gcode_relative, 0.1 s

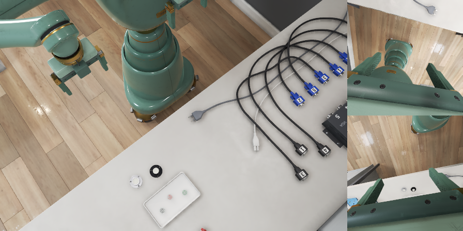R 322 -390 1137, 0 0 -100, 0 100 0, 110. L 346 -43 1159, 0 0 -100, 0 -100 0, 110. Camera 780 -424 1844, -29 20 -94, 63 78 -3

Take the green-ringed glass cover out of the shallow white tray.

T1 G91 G1 X0.6 Y-0.2 Z-0.5
T2 G91 G1 X0.3 Y-0.2 Z-0.4
